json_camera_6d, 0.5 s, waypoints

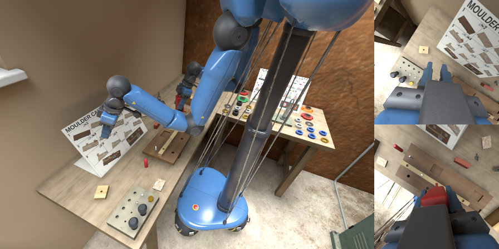R -51 -115 1027, -38 78 49, -34 -61 72, 46. L -323 32 704, -44 70 56, -1 -63 78, 23. Base. Camera 814, 8 -78 -63
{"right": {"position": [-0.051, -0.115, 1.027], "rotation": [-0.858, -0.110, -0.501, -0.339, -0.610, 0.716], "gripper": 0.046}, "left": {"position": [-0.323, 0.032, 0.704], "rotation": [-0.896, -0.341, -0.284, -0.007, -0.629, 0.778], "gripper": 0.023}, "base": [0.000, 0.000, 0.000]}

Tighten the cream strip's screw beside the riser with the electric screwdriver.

{"right": {"position": [-0.027, -0.145, 1.081], "rotation": [-0.904, -0.243, -0.352, -0.130, -0.628, 0.767], "gripper": 0.036}, "left": {"position": [-0.323, 0.032, 0.703], "rotation": [-0.896, -0.341, -0.284, -0.007, -0.628, 0.778], "gripper": 0.023}, "base": [0.000, 0.000, 0.000]}
